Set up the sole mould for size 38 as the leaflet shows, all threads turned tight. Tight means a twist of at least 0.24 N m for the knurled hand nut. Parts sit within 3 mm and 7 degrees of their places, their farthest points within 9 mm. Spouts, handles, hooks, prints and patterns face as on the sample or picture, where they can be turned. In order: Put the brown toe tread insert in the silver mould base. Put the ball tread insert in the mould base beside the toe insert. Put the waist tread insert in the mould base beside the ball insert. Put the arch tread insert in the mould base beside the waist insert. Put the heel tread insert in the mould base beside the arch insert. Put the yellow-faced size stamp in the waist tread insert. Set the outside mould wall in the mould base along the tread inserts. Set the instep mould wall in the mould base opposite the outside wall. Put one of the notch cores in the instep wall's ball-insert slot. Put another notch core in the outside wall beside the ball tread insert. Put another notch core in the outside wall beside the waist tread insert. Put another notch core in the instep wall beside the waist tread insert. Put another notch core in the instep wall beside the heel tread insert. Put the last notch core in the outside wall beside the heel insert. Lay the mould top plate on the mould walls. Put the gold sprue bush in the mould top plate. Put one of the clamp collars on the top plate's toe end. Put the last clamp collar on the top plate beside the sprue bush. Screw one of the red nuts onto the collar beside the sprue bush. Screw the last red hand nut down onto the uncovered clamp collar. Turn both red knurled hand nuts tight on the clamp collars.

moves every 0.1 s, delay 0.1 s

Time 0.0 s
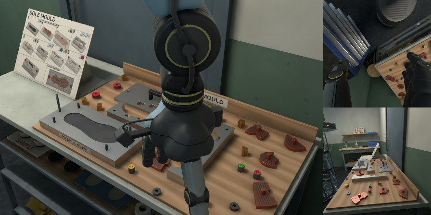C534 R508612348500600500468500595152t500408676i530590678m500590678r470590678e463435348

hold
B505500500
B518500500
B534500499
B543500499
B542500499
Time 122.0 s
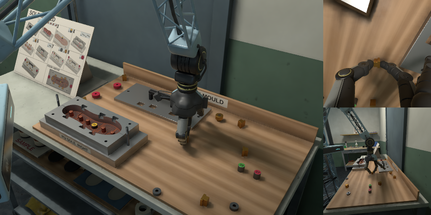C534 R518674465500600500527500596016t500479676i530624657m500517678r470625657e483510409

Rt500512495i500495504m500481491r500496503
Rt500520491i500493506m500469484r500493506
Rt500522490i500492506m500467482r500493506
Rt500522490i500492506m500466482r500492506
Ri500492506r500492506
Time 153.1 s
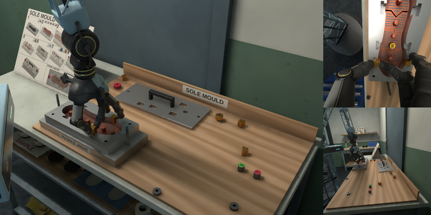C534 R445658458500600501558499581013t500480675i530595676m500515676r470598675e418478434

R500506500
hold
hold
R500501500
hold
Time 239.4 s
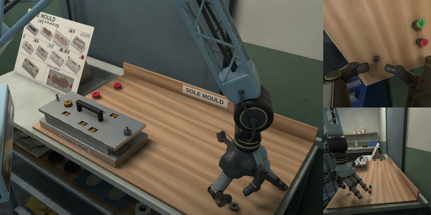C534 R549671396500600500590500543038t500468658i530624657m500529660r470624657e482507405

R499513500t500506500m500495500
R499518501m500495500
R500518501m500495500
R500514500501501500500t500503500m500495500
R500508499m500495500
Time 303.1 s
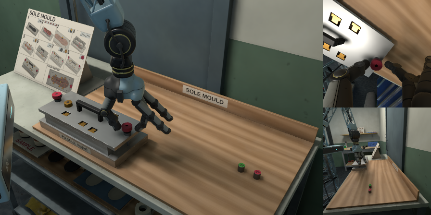C534 R473654452501600500600499501041t500468675i530624657m500531678r470622659e419483441

R500500501500443500500
R500500500500443500500
R499499500500442500500e515496482
R500499500500443501500
R499500500500444501500
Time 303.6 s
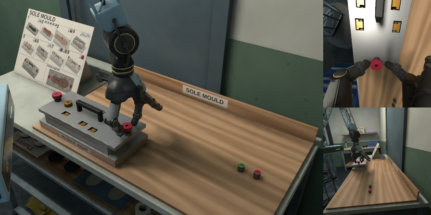C534 R473654453501600500550500587041t500468675i530624657m500531678r470622659e429480431

R500500500500459500500
R500500500501481500500
hold
hold
R500500500500502500500m500499500r500503497
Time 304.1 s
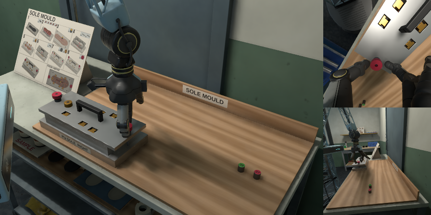C534 R473654453500600501504499600041t500468675i530624657m500531678r470622659e434479425

R500500500500503500500t500503501m500495500
R500500500500504500500t500504501m500494500
R501500499500504500500t500505500m500494500r500503497
R500500499500505500500t500501500m500494500
R500500500500508500500m500494500
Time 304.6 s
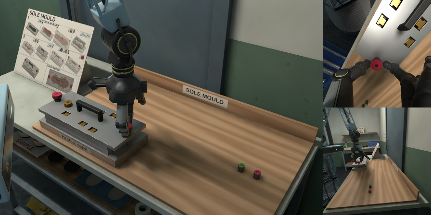C534 R473654453500600500510499600033t500470676i530624657m500526678r470621660e433479426

R500500500500514500500t500506499m500493498
R500500500500522500500t500515495i500495504m500480492r500501499
R500500500500536500500t500524491i500493506m500469485r500497503e487502515
R500500500500549500500t500525490i500492506m500465483r500494505
R500499500500555500500t500525490i500492506r500493506
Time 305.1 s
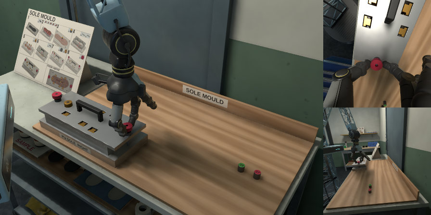C534 R473655453500600501550499586027t500472676i530619661m500523678r470618663e431480429

R500499500500556500500i500492506r500493505
R500499500500555500500i500492505r500494504
R500499500499555500500i500492505r500494504
R500499500500556500500i500492505r500494504
R500499500500556500500i500492505r500495503e479508522
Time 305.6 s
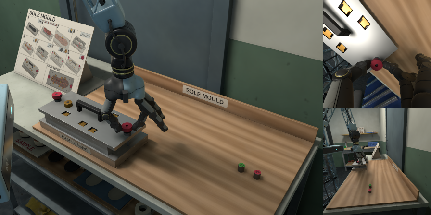C534 R473655452500600500600500505027t500472676i530607670m500523678r470608670e422482438

R500499500500554500500i500492505
R500499501500553500500i500493504r500498501
R500499500500553500500r500497501
R500499500500553500500e478512523
R500499500500552500500i500499500r500497502
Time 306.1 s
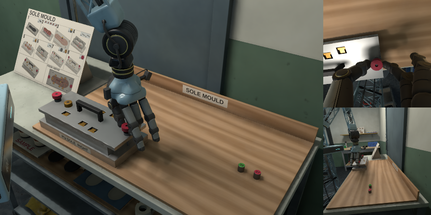C534 R473655452500600500561500421027t500472676i530597676m500523678r470602673e413486449

R500499500500551500500r500495502
R500499500500550500500
R500499500500549500500i500498501r500498501e480515521
R500499500500549500500t500524491r500498501
R500499500500548500500
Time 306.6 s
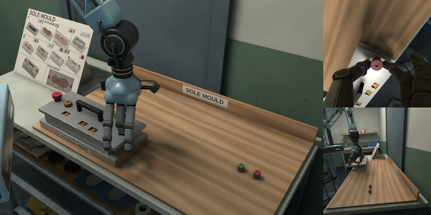C534 R473655452500600500475500403027t500473675i530596676m500523678r470597675e402493460

R500499500500548500500
R500499500500548500500e482517518
R501499500500547500500
R500499500500546500500
R500499500500546500500e485517515
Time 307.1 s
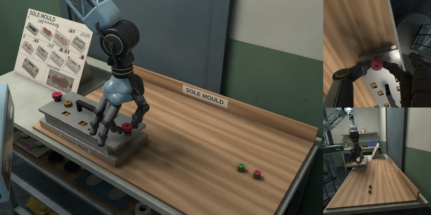C534 R472655452500600500415500448027t500473675i530595677m500523678r470595676e394502469

R500499500500541500500
R500499500500524499500
R500499499500508500500
hold
hold
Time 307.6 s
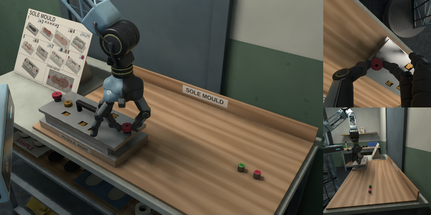C534 R472655453500600500400500499027t500473676i530595677m500523678r470595676e389507474

R500499500
hold
hold
R500498500
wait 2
R500499500500501499500t500516495m500476491
R500499500500502499500t500504499m500494498
R500499500500501500500t500499500m500500501
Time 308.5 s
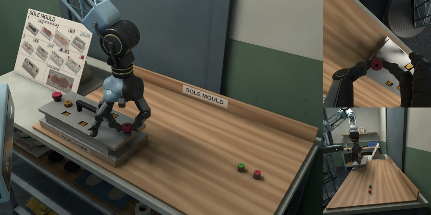C534 R472655453500600500400500500027t500473676i530595677m500523678r470595676e389507474

R500499500500498500500m500501500
R500499500500493500500t500500499
R500499500500486500500t500499499m500500499
R500500499500473500500t500497499m500503499e507492493
R500500499500462500500t500494500i500512493m500506499r500512494
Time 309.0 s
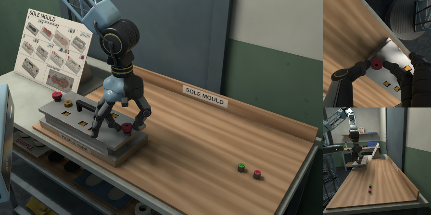C534 R473654453500600500401500486032t500470675i530595677m500526678r470595676e390506473

R500500499500455500500t500496501i500517491m500506500r500517491
R501499499500453500500t500499500i500520488m500503500r500518489
R501499499500453500500i500517488r500513491e514484484
R500499500500453500500t500501500i500512490r500510492
R499500500500452500500i500509493r500509492
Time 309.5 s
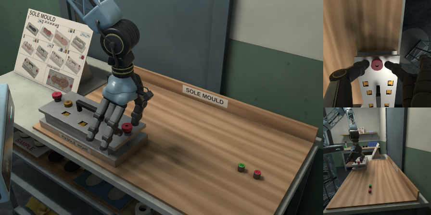C534 R473654452501600500441500419041t500467675i530618663m500531678r470616664e397498466

R501500500500452500500r500507494e517485482
R501500499500451500500
R500500500500450500500
R500499500500449500500e518487480
R501499500500449500500
